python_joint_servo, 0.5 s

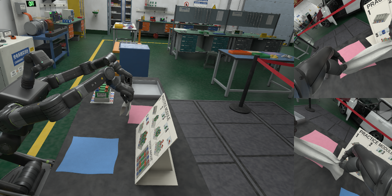R joints 135 25 -93 74 85 -71 56, 685 -75 995, 7 17 -98, 100 0 7, 0, tips 16 41 124, 17 56 125, 6 45 63, -11 43 55, -22 42 51. L joints 125 30 -76 77 74 -81 51, 685 123 998, 8 -17 -98, -100 -1 -8, 0, tips 16 -40 123, 17 -55 124, 6 -45 63, -10 -43 56, -22 -42 51. Torso joints 103. Base. Camera 658 -1079 1513, 13 89 -44, 99 -10 8
right.servo_j([2.352, 0.428, -1.632, 1.295, 1.484, -1.245, 0.977])
right.gripper.move(0.000)
right.move_thumb(0.016, 0.041, 0.124)
right.move_index(0.017, 0.056, 0.125)
right.move_middle(0.006, 0.045, 0.063)
right.move_ring(-0.011, 0.043, 0.055)
right.move_little(-0.022, 0.042, 0.051)
left.servo_j([2.178, 0.521, -1.329, 1.340, 1.293, -1.411, 0.890])
left.gripper.move(0.000)
left.move_thumb(0.016, -0.040, 0.123)
left.move_index(0.017, -0.055, 0.124)
left.move_middle(0.006, -0.045, 0.063)
left.move_ring(-0.010, -0.043, 0.056)
left.move_little(-0.022, -0.042, 0.051)
torso.move(0.103)
base.move(0.000, 0.000, 0.000)

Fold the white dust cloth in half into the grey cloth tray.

right.servo_j([2.345, 0.418, -1.629, 1.268, 1.476, -1.234, 0.961])
right.move_thumb(0.017, 0.055, 0.118)
right.move_index(0.019, 0.042, 0.119)
right.move_middle(0.006, 0.045, 0.062)
left.servo_j([2.176, 0.506, -1.325, 1.301, 1.293, -1.399, 0.861])
left.move_thumb(0.020, -0.073, 0.105)
left.move_index(0.023, -0.025, 0.107)
left.move_little(-0.021, -0.041, 0.051)
